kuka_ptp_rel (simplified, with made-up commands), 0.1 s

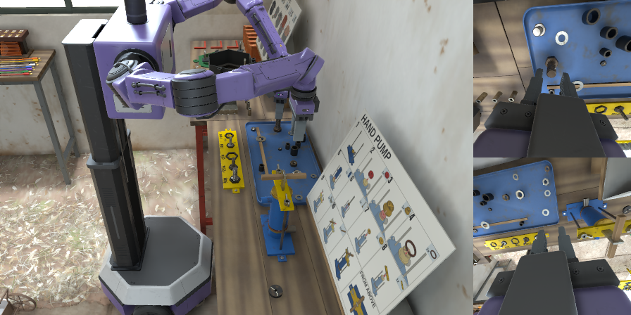R joints 118 49 63 97 -42 -100 68, 525 -243 272, 0 0 -100, 9 -100 0, 24. L joints 113 22 36 92 -48 -56 53, 524 164 89, 0 0 -100, -17 -99 0, 34. Torso joints 809. Base. Camera 339 -1198 931, 1 79 -62, 100 0 2

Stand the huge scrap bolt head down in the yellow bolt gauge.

R: PTP_REL {A1 0.04, A2 0.02, A3 0.00, A4 0.06, A5 0.00, A6 -0.01, A7 0.03}
L: PTP_REL {A1 -0.65, A2 -0.19, A3 -0.14, A4 -0.38, A5 -0.40, A6 0.54, A7 -0.12}
